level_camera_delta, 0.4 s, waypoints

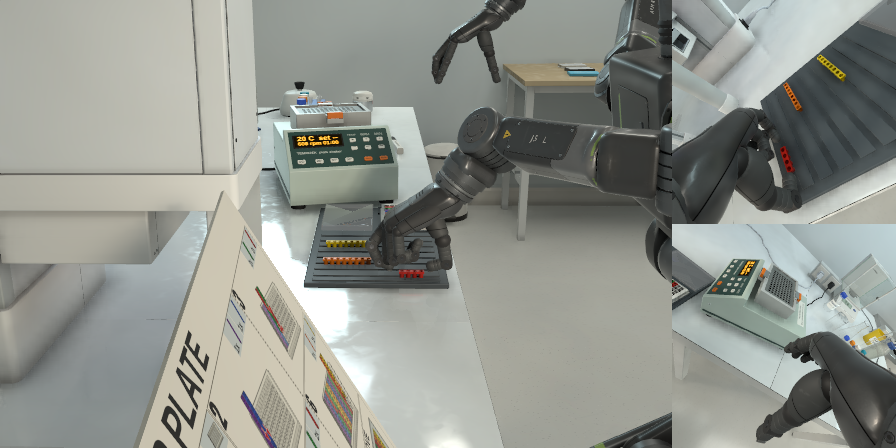R 266 220 1630, 0 100 0, -100 0 4, 96, tips 15 -12 123, 21 106 124, 4 106 125, -13 107 122, -28 104 102. L 99 415 1039, 0 100 0, 100 0 -5, 27, tips 16 -17 107, 16 -76 107, 6 -43 74, -10 -40 66, -22 -39 59. Base. Camera 1280, 0 31 95, 100 1 0

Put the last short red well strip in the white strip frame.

R500500500500500500500t500500500 L501510500500500500498t500497500i500502501m500500500r500500499l501500500 B500500500
